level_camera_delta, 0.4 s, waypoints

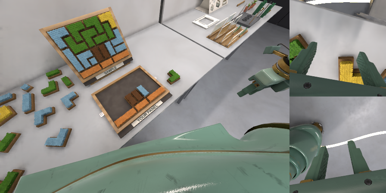R 413 335 203, 0 100 0, 98 0 22, 36. L -733 415 59, 0 100 0, -67 0 75, 72. Base. Head -14 61. Camera 478, 0 88 48, 100 0 0

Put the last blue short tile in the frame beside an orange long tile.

R500500500500500500500 L500500500500500500500 B514559404
